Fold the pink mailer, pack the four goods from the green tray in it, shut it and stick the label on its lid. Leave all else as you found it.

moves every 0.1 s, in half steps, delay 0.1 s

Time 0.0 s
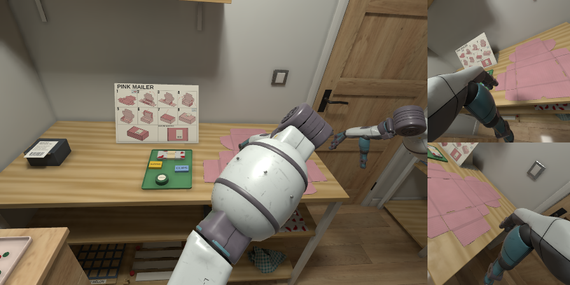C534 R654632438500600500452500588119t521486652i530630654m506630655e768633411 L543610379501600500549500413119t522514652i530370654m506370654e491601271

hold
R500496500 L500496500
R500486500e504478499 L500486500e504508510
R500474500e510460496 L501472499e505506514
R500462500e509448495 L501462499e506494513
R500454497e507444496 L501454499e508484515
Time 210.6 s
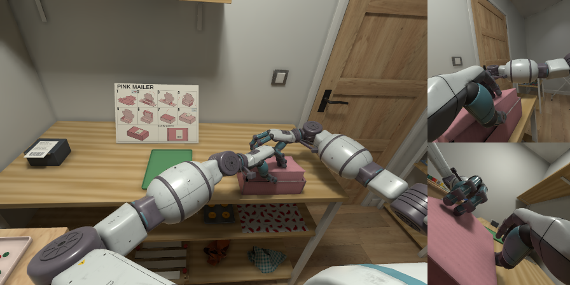C534 R561641444434575490426433495041t523527653i530588654m506588654e662619355 L569634405569572502453548426044t519474653i530411655m506407655e442608304

Rt499501500 L500518494473500500500m500506499
Rt498501500 L500528497479500500500t502500501
Rt498501500 L500532497482502500500t502502501
R500500500t498500500 L500530497483500499500m500504499
L501518499489500499500m500503499
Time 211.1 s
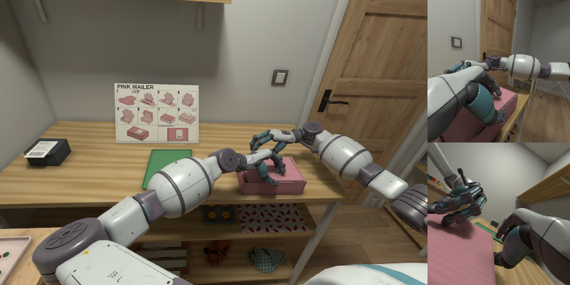C534 R561641444434574490426433495040t522528653i530588654m506588654e662619355 L569639403570570487453532418042t520473653i530411655m506411654e443608306

L500500500501500501500t501501500m500502500
Li500499500
hold
Lm499501500
Lm499500500
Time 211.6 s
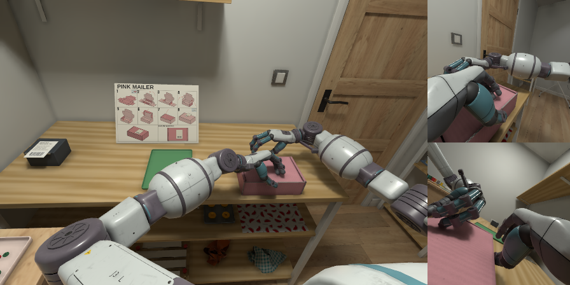C534 R561641444434574490426433495040t521528653i530588654m506588654e662619355 L569639404571570487453532418043t521474653i530410655m506412654e443608306

R500496503 L499496499m499499500
R502468514500502500500 L492462491501502501500t500501500m500499500
R507436529500506500500t500501500m500499500 L481422485505502506500m500498500
R532426533503508500500t500505500i500497500m500496500 L453418486512504516500e459430490
R559442531503506500500t500508500i500493500m500492500 L426442488515506526500e456428480
R579460529503504500500t500511500i500490500m500490500 L411462493518508532500m500499500e459438472
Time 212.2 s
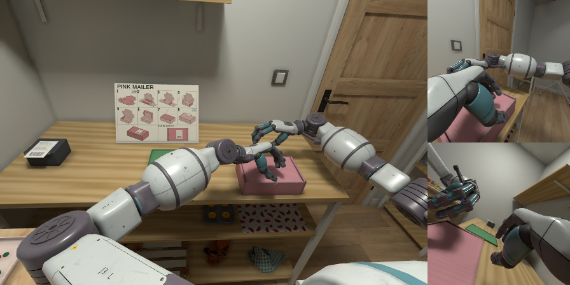C534 R566630450434575494425433497035t522531653i530586654m506586654e666614358 L562626401564576490449532421044t521475653i530410655m505410654e435596303

R583464531503504500500t500504500i500490500m500495500 L409466497521510532500e464444471
R586472528503504500500t500503500i500496500m500495500 L409470497521510532500
R582472526503504500500m501500500e534474502 L408470496519510534500
R554476516503502500500t500506498i500499499m500498499e522476504 L408466496519508534500
R522490507t500501500i500500501m500499500 L407468494519506531500t500501500i500499500m500499500
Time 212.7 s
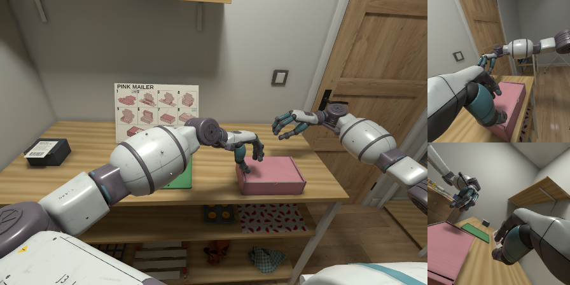C534 R587620458433574498426433498019t522538653i530577654m506577654e674607358 L537618400538593501433528431045t521475653i530410655m505409654e426582294

Rt500501500i500501500m500501500 L401474491515502526500t500502500i500497500m500497500
Rt501507499i500496499m500498500 L396474491511496525500
R497500500t500499500i500499500m500500501 L392478486506488519500
Rt500502500i500499500m500499500 L392482483501480510500
Rt500507498i500495499m500497499 L391484482498472504500
